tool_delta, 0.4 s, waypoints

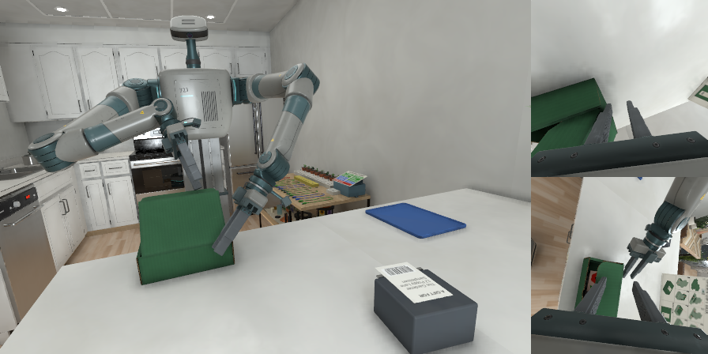R -212 175 779, 42 79 -44, 26 -57 -78, 60. L -137 320 639, -58 72 -37, 31 -22 -92, 34. Base. Camera 1325, -1 22 98, 100 6 0

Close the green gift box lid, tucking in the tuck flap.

R490475537505500501501 L499499501 B500500500
